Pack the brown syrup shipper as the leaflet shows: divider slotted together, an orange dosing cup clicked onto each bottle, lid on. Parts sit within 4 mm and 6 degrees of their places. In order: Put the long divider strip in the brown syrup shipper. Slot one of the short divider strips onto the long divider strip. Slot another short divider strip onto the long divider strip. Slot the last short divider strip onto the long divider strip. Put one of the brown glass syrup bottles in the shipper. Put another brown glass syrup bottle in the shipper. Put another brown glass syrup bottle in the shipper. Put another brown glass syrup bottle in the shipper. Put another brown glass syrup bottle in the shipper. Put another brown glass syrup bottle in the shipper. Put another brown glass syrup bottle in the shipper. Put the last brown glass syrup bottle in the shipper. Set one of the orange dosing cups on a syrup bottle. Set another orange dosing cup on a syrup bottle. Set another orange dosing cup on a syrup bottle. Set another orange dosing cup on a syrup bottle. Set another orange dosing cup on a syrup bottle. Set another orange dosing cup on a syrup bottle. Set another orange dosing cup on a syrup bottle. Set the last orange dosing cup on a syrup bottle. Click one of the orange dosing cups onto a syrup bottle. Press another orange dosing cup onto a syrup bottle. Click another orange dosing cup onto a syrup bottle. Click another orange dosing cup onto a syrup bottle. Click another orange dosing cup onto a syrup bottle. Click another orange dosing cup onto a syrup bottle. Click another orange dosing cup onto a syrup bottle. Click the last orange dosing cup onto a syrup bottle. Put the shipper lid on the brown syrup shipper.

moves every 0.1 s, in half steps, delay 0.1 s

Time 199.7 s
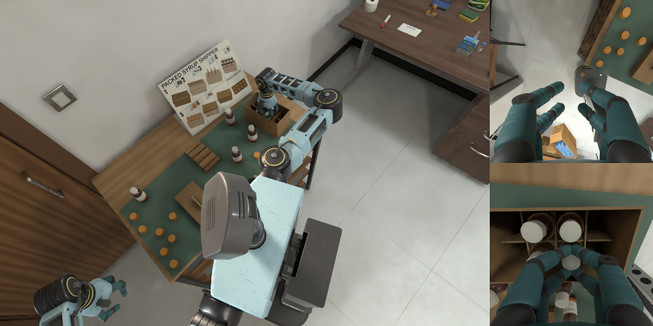C561 R498758452499600498576499435000t519495631i519506632m481506631r481494631e548685398 L380705260500600500538500592019t519518631i519482631m481482631r481518631e421645195

Rt500495499i500502498m500503498r500498498
Rt500488500i500511499m500511500r500489500
Ri500512500m500512500r500488500
R500498498t499490501i500513501m500512501r500487501
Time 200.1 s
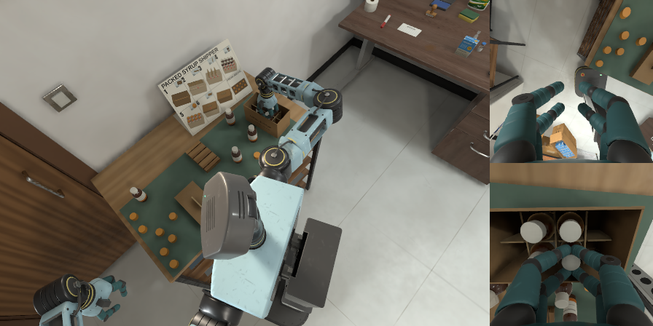C561 R498758452499600498576499435002t519490630i519508630m481508630r481492630e548685398 L379705260500600500538500592019t519518631i519482631m481482631r481518631e421645195

Rt500496501i500506501m500506501r500490501
Rt500499500i500502500r500493500
Rr500499500
Rr500503500
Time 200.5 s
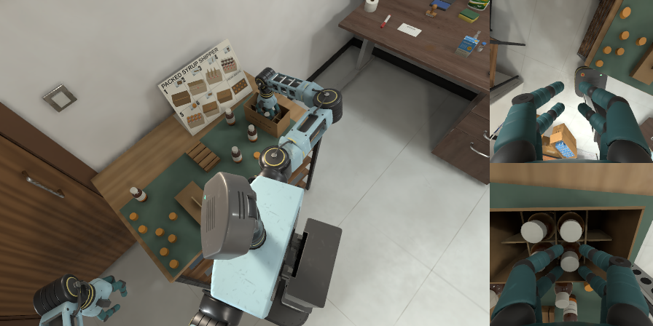C561 R498758452499600498576499435021t519481631i519519631m481519631r481479631e548685398 L380705260500600500538500592019t519518631i519482631m481482631r481518631e421645195

Rm500499500
hold
hold
R502474498m500500499
